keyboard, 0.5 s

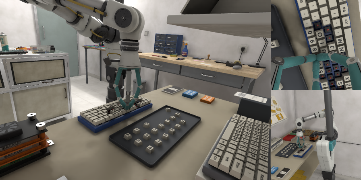R -14 253 545, 0 100 -1, -5 1 100, 0, tips 0 -5 199, 6 4 199, -6 4 199. Base. Camera 300, 2 33 95, 100 -7 0

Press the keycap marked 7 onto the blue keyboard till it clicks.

> d8 r28 s15 z14 thumb 0 -15 1 index 12 7 1 middle -11 6 1
